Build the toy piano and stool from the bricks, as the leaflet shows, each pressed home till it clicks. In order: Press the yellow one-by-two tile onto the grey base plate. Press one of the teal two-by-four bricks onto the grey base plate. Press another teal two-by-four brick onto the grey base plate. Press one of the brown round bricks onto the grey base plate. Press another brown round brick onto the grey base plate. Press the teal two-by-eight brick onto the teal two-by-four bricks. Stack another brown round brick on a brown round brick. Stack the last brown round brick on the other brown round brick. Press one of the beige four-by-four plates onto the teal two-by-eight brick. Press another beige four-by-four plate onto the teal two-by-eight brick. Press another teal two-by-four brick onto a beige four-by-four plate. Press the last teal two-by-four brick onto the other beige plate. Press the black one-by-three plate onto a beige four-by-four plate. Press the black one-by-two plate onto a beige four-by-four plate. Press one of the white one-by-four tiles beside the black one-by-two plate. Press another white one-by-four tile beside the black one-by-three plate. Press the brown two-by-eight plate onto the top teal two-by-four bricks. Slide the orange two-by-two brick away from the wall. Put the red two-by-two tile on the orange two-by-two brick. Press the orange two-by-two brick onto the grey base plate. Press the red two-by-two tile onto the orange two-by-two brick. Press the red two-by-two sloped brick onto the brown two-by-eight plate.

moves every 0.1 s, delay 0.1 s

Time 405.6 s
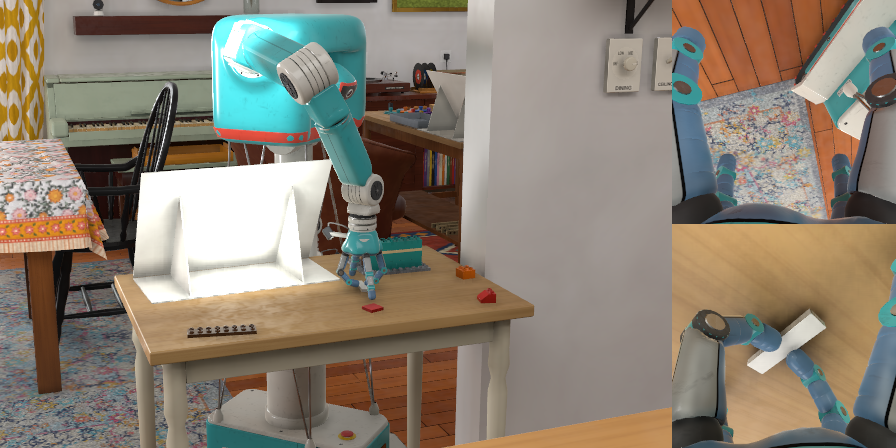C514 R513653728500600500598500520011t500488611i588500615m500512611r412500615e485538702 L482721931504600493577492436126t500573623i573500623m500427623r427500623e472597926

R500485500i499500500r505500503
Ri499500500r505500503
R499497500
Ri497500502r503500501
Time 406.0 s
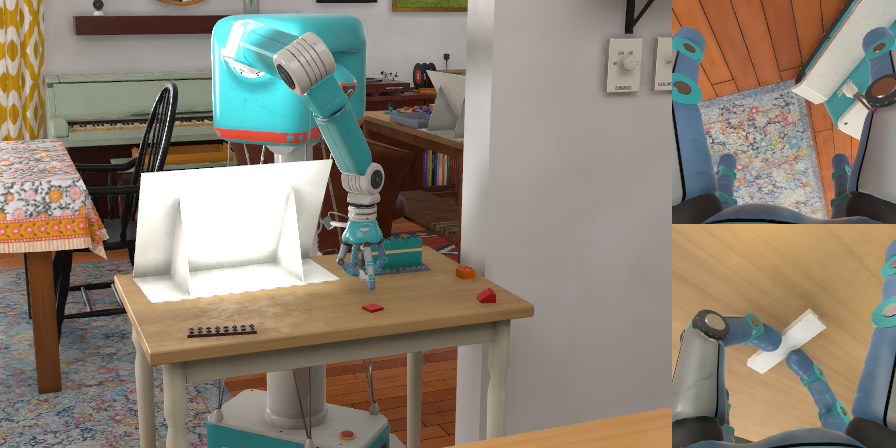C514 R513647728500600500598500520011t500488611i584500618m500512611r418500619e483533702 L482721931504600493577492436126t500573623i573500623m500427623r427500623e472597926

Ri496500502
R500489500
R500472500
R500457500
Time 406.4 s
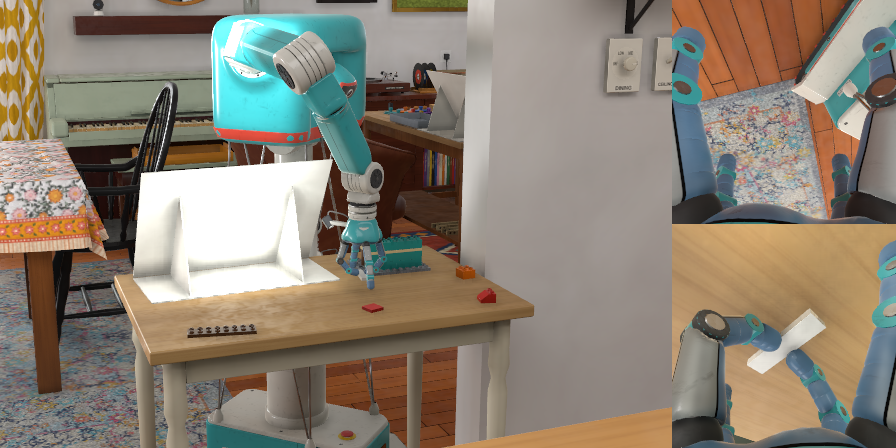C514 R513646728500600500598500520011t500488611i580500620m500512611r421500620e483532701 L482721931504600493577492436126t500573623i573500623m500427623r427500623e472597926

R500448501
R500444501
R500443500e474466497
R502445504501503500500e472471497
